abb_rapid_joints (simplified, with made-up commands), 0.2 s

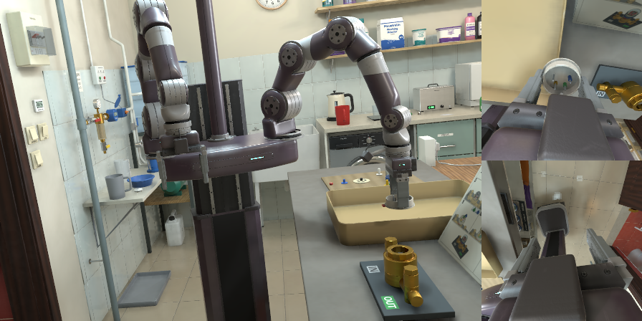R joints -7 -8 31 123 0 33 7, 311 -160 1133, 0 0 -100, 0 -100 0, 94. L joints 38 29 33 97 -2 22 35, 346 418 997, -1 1 -100, 95 -31 -1, 71. Torso joints 851. Base. Camera 1438 -229 1394, -96 19 -20, 21 97 -11
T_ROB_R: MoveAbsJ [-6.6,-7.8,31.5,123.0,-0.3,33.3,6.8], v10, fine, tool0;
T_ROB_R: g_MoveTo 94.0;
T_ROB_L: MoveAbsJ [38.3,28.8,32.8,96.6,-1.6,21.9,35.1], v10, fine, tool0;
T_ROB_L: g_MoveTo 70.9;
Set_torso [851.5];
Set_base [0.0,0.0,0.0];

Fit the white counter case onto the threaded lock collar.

T_ROB_R: MoveAbsJ [-6.5,-7.8,31.5,123.0,-0.1,33.4,6.6], v10, fine, tool0;
T_ROB_L: MoveAbsJ [29.4,32.6,30.0,91.0,0.0,26.3,44.5], v400, fine, tool0;
T_ROB_L: g_MoveTo 59.8;
Set_base [0.1,0.0,0.0];
